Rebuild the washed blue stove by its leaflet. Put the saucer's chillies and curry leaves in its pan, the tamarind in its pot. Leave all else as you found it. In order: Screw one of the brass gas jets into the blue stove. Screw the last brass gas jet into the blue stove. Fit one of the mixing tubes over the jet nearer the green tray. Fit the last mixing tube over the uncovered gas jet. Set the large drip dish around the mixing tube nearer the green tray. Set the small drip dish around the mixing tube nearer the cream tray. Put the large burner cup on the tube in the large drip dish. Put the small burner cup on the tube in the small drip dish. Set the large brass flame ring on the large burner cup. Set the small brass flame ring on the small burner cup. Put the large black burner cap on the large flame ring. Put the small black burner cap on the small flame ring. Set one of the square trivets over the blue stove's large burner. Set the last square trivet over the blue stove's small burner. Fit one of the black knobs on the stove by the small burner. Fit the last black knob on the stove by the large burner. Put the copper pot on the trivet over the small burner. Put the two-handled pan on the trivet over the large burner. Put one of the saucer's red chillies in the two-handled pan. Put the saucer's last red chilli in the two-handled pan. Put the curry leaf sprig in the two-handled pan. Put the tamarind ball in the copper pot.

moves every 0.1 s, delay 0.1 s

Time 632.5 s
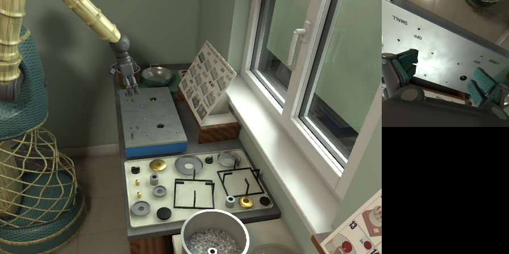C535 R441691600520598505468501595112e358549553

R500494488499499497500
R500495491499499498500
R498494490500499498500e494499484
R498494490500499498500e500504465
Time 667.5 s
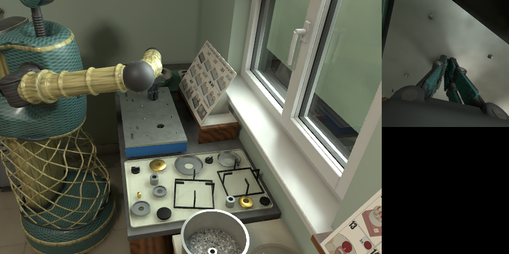C535 R463726645499600501535501406006e461638528

R500499499499553500500e496483505
R500499499499554501500e496483505
R500499499499555501500e495482506
R500499499499555500500e495482507
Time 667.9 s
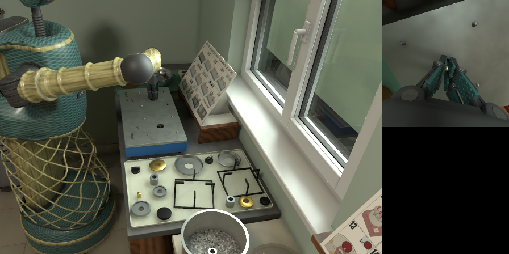C535 R463726645499600500459500409006e460632531

R500499499499554500500
R500499499500555501500e493478508
R500499500499555501500e493479509
R500499500499555501500e493479510
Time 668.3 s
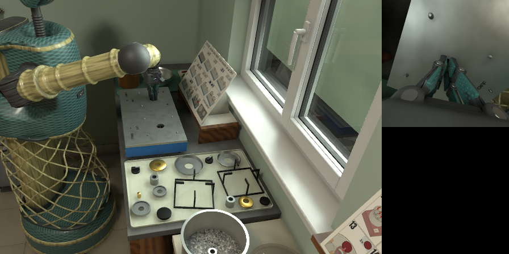C535 R463726645499600501403499476006e457622534

R500499500499543501500
R500499500500528500500
R500499500500520500500e496491504
R500499500499518500500
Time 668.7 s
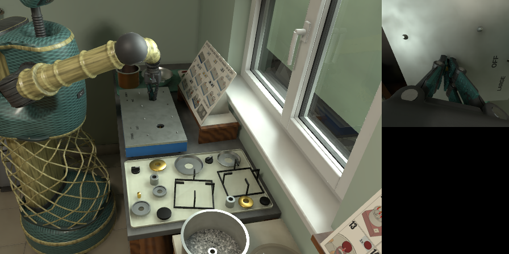C535 R463726645499600501403499524006e454616537

R500499500500517500500
R500499500500518500500e497493503
R500499500500530501500
R500499500500544501500e491480512
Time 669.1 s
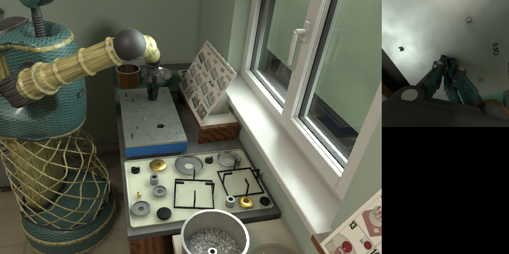C535 R463726645499600501416499555006e452611540

R500499500499552500500e488475515
R500499500499554501500
R500499500499555501500e485473520
R500499500499554501500
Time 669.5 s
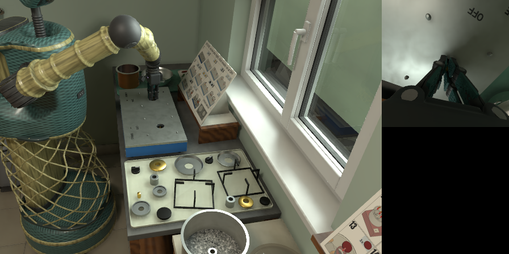C535 R463726645499600501480499598006e447601547

R500500500499553500500e482472524
R499500500499553500500
R500500500500554501500e479473529
R499500500499554501500e477475531
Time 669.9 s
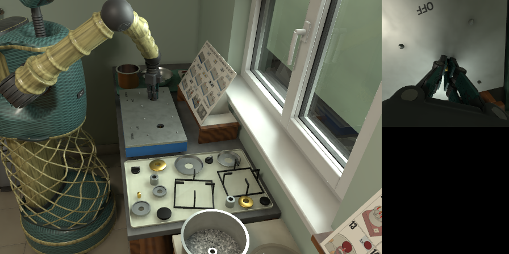C535 R463726645500600501547499588006e441592555

R499500500499554501500e476476533
R499500500499553501500e476478533
R500500500499536500500
R500500500499515500500
